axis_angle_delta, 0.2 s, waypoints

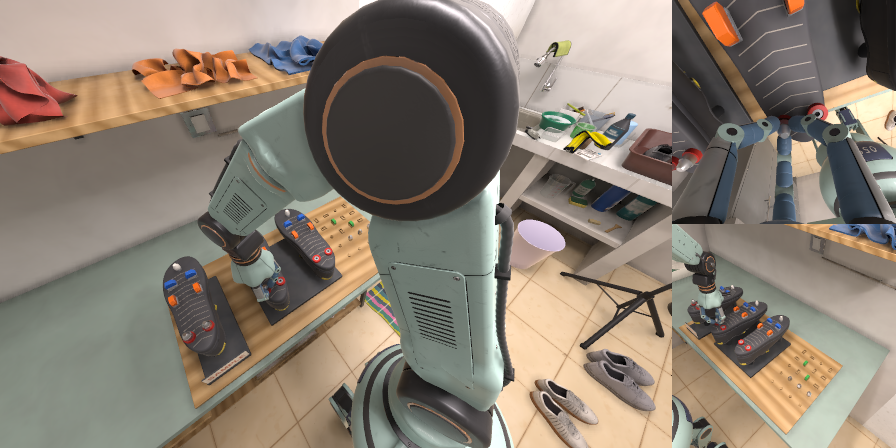R 355 153 175, 0 0 -100, -79 -62 0, 13, tips 0 -14 147, 13 7 147, -12 8 146. Base. Camera 35 163 714, 53 -40 -75, -60 -80 0

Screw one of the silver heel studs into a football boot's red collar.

position: 0.0 0.0 0.2; rotation: 0.00 0.00 1.00 1.5; gripper: 0.0; thumb: 0.0 0.1 -0.1; index: -0.2 -0.1 -0.1; middle: 0.1 -0.1 -0.1
base: 0.0 0.0 0.0
